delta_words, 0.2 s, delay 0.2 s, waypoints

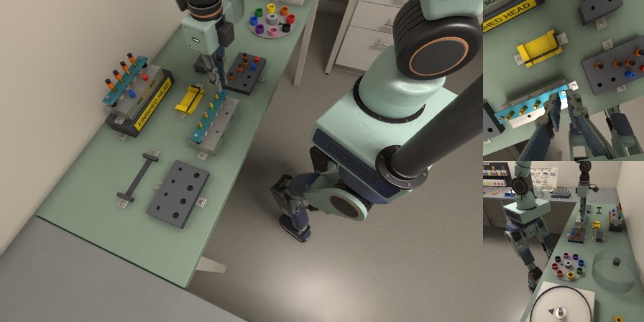R -83 464 461, 0 100 0, 51 0 86, 14. Camera 1430, -5 90 44, 100 5 0

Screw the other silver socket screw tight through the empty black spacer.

R down 24 ccw 2 close 14
